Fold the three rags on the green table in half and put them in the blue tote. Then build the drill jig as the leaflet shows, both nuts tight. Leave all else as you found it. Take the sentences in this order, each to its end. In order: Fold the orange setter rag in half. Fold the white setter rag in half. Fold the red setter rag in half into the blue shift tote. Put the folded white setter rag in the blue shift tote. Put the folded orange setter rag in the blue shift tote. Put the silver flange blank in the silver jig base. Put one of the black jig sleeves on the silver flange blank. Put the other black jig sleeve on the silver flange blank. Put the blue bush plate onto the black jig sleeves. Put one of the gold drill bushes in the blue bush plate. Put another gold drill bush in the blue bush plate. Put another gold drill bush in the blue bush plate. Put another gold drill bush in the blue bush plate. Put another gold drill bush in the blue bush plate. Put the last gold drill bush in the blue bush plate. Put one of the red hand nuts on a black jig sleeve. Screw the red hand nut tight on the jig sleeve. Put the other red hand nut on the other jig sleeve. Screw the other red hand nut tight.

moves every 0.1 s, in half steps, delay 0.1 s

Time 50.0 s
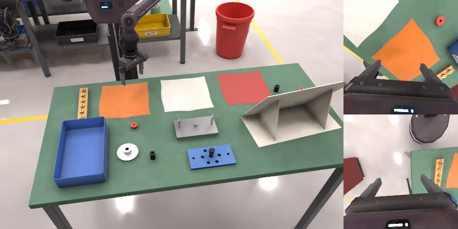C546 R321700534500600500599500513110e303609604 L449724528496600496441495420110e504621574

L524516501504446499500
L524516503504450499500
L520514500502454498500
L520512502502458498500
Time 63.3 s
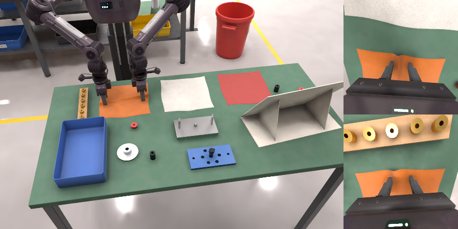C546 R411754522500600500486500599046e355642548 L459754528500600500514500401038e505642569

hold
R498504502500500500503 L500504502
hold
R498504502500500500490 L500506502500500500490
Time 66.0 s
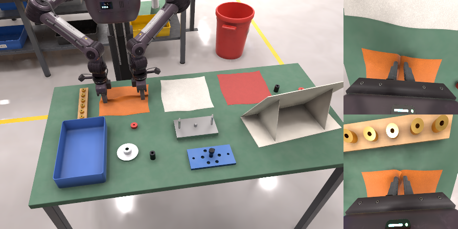C546 R411754522500600500486500599016e355642548 L459754528500600500514500401016e505642569

R500502502500500500492 L500502502
L500504502
R500504502
R500504502500500500505
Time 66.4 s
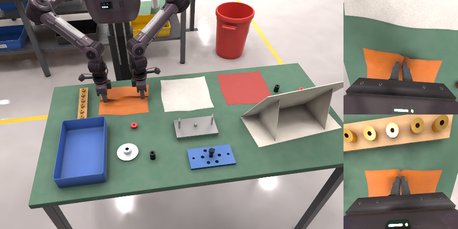C546 R411754522500600500486500599005e355642548 L458754528500600500514500401008e505642569

hold
R500504502500500500495 L500506500
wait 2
L500504500
hold
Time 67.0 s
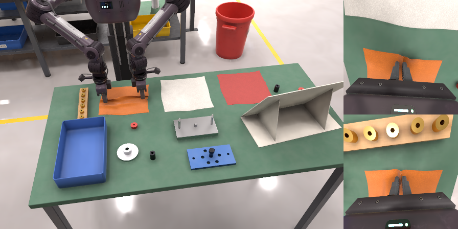C546 R411754522500600500486500599008e355642548 L458754528500600500514500401008e505642569

R498504502
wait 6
R498502502
L500506500
R498504502
L502504500
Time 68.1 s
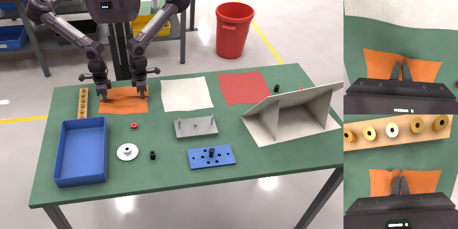C546 R411754522500600500486500599003e355642548 L458754528500600500514500401008e505642569

hold
hold
hold
hold
hold
L500506500
hold
L500504500
hold
hold
hold
hold
hold
hold
L500506500
hold
L500504500
hold
hold
hold
hold
hold
hold
hold
L500506500
hold
L500504500
hold
hold
hold
hold
hold
hold
hold
L500506500
hold
L500504500
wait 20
L500504500498500500497
hold
hold
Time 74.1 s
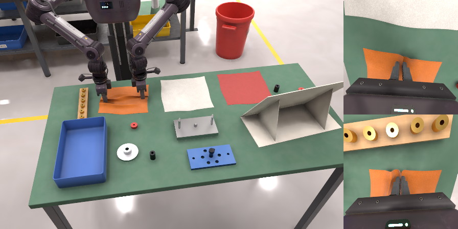C546 R411754522500600500486500599003e355642548 L458754528501600500514500401008e505643569

hold
L502504498500500500497
hold
hold
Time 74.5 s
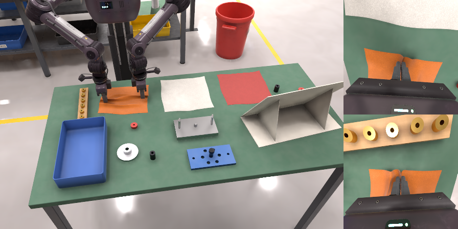C546 R411754522500600500486500599003e355642548 L458754528500600500514500401002e505643569

R498496502 L502498498
R498488502 L502490500
R500478502 L500478502
R499468506 L499468506
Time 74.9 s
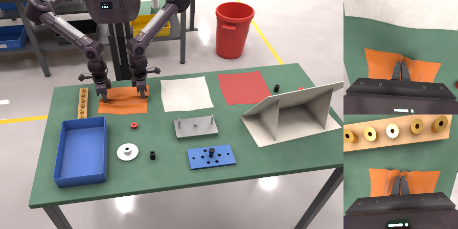C546 R411753522500600500486500599003e354642548 L459753528500600500514500401002e505642569

R498460508 L500460510
R498454510 L499454514
R498452512 L500452512
R498454512 L499454514
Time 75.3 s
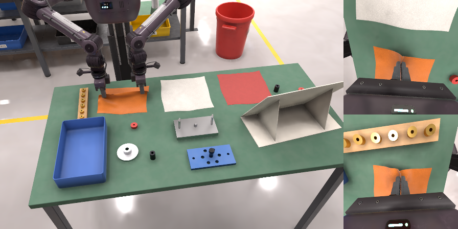C546 R411745523500600500486500599003e352637549 L458745529500600499514499401002e508637571

R497456516 L498456518
R498456518e494472507 L498456518e508472512
R498454518 L498456520500500500500e506472511
R496456520 L498456520
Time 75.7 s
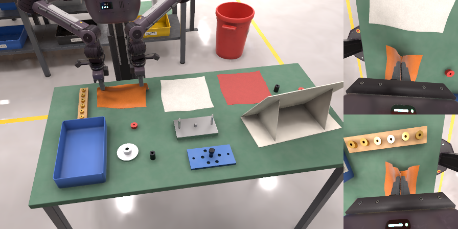C546 R410735526500600500486500599003e349631551 L458735532500600499514499401002e510632574

R496456522502500500500 L498456522
R498458522 L498458522
R496464520 L496464520
R499470516 L499470516
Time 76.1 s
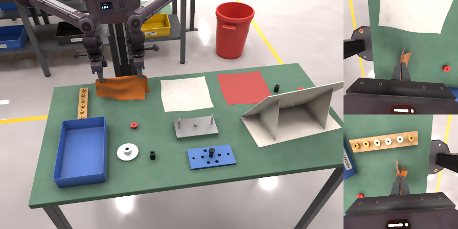C546 R410725530500600500486500599003e345626553 L458725536500600499514499401002e513627577

R499478514 L497478514
R498484510 L498484512
R499492506
R499496504
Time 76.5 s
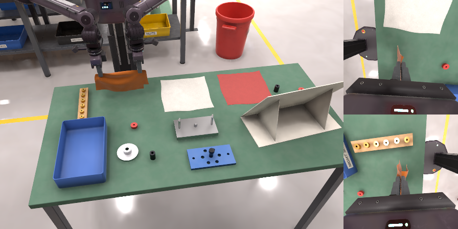C546 R409720532500600500486500599003e344624555 L457720539500600499514499401002e514624579

hold
hold
hold
hold
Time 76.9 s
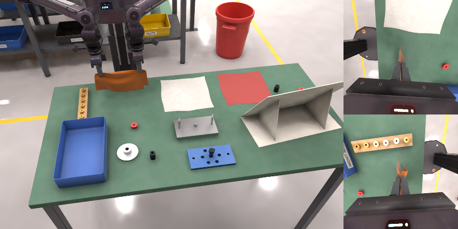C546 R409720533500600501486499599003e344623555 L457720539500600500514500401002e514624579

hold
hold
L502498502
hold
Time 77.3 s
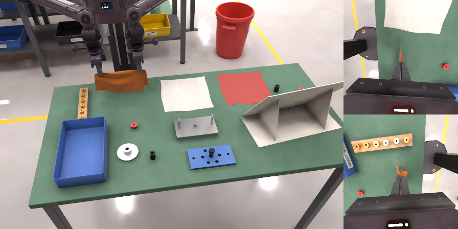C546 R409720533500600500486500599003e344623555 L457720539500600500514500401002e514624579

hold
hold
hold
hold
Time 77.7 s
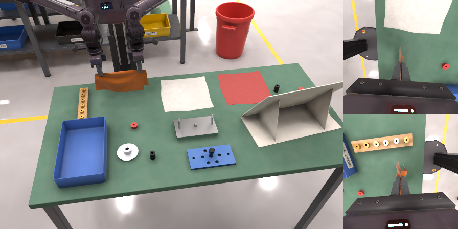C546 R409720533500600500486500599003e344623555 L457720539500600500514500401002e514624579

hold
hold
hold
hold
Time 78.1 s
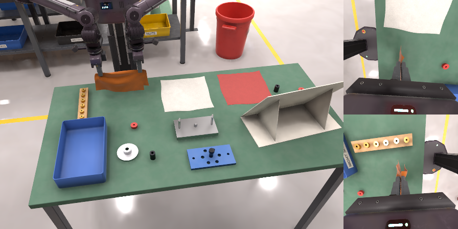C546 R409720533500600500486500599003e344623555 L457720539500600500514500401002e514624579

hold
hold
hold
hold
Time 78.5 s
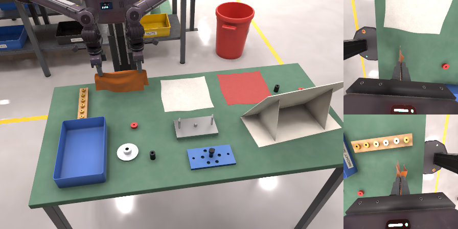C546 R409720533500600500486500599003e344623555 L457720539500600500514500401002e514624579

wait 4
R500500502
R500502498 L500500498
R500504492 L500504492
R501506486 L501508486
R502510480 L502510482
R503516474 L503512476
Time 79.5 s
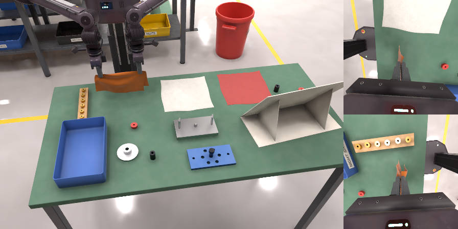C546 R410721531500600501486499599003e345624554 L457721537500600500514500401002e513625578

R504518472498500500500 L506516473
R504518470e522508492 L506518471e482508486
R504520470e524508491 L504520472e480508486
R504522472 L504520472
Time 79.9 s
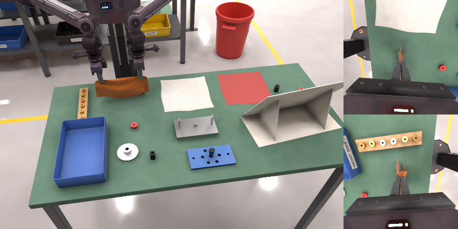C546 R411725524500600500486500599003e348626553 L458725531500600500514500401002e511627575

R503524474 L503522474500500502500
R503524474 L503524476
R503526474 L503526476
R503526476 L503526476
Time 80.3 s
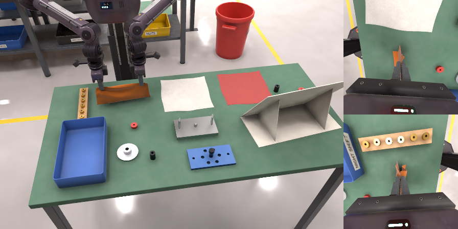C546 R411730517500600500486500599003e352629551 L459730524499600500514500401002e508630573

R502526478 L503526476
R502526478 L503526476
R503526476 L503526476
R503526476 L502526478
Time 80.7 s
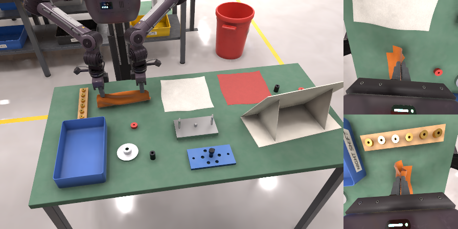C546 R412737512500600500486500599003e356634549 L460736518499600500514500401002e504634570

R503526476 L503526476
R503526476 L503526476
R503526476 L503526476
R503526476 L504526478
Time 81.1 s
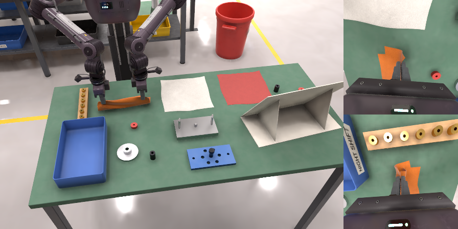C546 R413743506500600500486500599003e361638548 L461743512499600500514500401002e500639567

R502524478 L502526478
R502522482 L502522480
R501518484 L501516484
R500512488 L502512490
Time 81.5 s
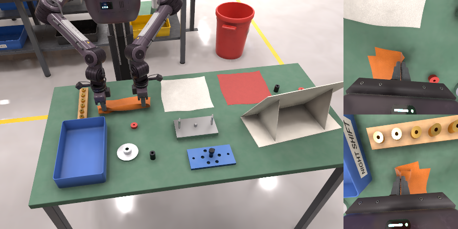C546 R414749500500600500486500599003e366643547 L461749507499600500514500401002e495644565

R500508492e515522499 L501508494e485520495
Re508520500 L502504498e488518498
Le492512498
hold
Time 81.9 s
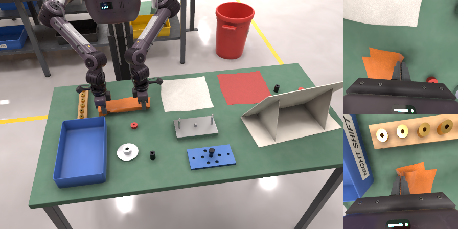C546 R414751498500600500486500599003e368647547 L462751505499600500514500401002e494646565

hold
hold
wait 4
R498498502500500502522
hold
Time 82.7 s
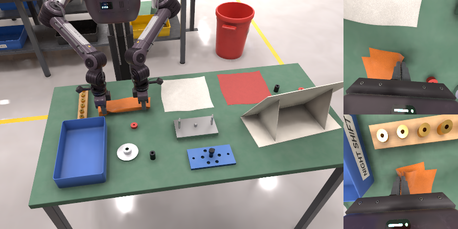C546 R414751498500600500486500599003e368647547 L462751505499600500514500401002e494647565

R500498502
R500498500
R500494500
R500490500
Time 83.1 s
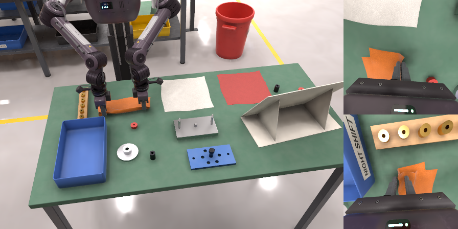C546 R414751497499600500486500599025e369647547 L462751505499600500514500401002e494647565

R500484498
R500480500
R500476502
R500476508
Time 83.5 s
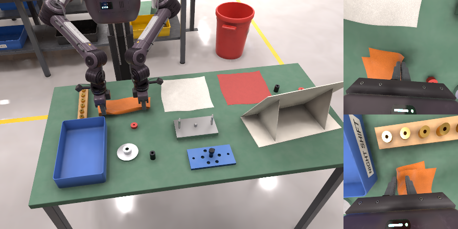C546 R414747497499600500486500599025e369645547 L462751505499600500514500401002e494647565

R503480517
R501486523
R502496529
R502504531
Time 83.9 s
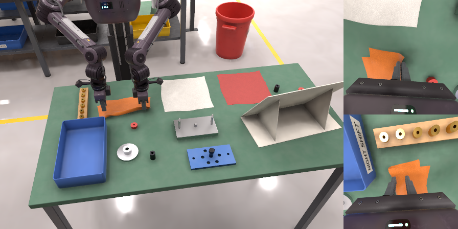C546 R415744500499600500486500599025e366643547 L462751505499600500514500401002e494647565

R500504520
R498502508
hold
hold
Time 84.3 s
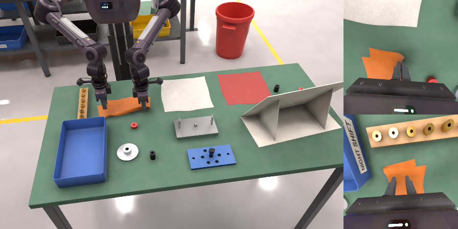C546 R415745503499600500486500599025e364642547 L462751505499600500514500401002e494647565

R501502504
R501506506
R500510508
R500514508498500498500
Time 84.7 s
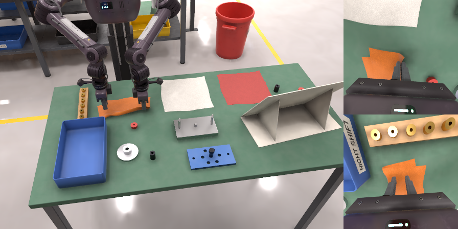C546 R415746503499600500486500599025e364643547 L462751505499600500514500401002e494647565

R500518508
R498520510
R498520508
R501516506
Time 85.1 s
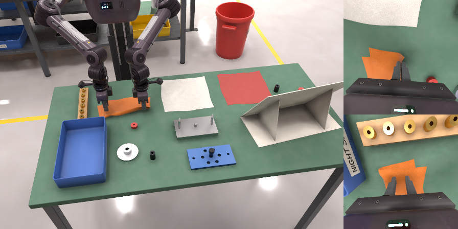C546 R415750505500600500486500599025e363645547 L462751505499600500514500401002e494647565

R501510504
R500508502
hold
hold
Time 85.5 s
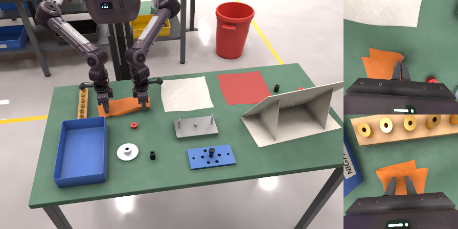C546 R416753505500600499486501599025e364647547 L462751505499600500514500401002e494647565

hold
hold
R499500504502502500500
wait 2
R498500502500500500497
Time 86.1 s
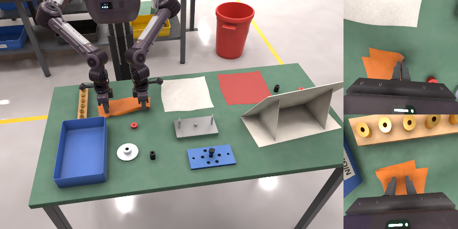C546 R416753505500600500487500599025e365648547 L462751505499600500514500401002e494647565

R498500502500500500496
R498500502500498500490
R498500500
R499500496500496500500
R499502496500494500509
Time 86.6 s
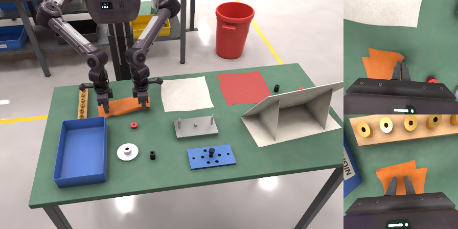C546 R415753505500600500486500599015e365648547 L462751505499600500514500401002e494647565

R499502494500494500500
R500502490500494500500
R500502488500492500500
R498500487498492500500
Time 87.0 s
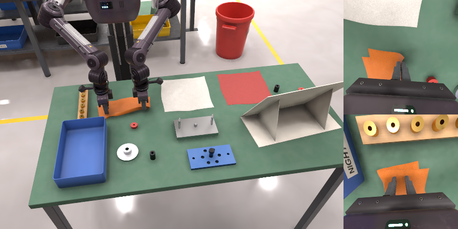C546 R416754503500600501482499598023e367648547 L462751505499600500514500401002e494647565

R498502487498492500500
R498502487500492500500
R500502490500492500500
R500502488500492500500
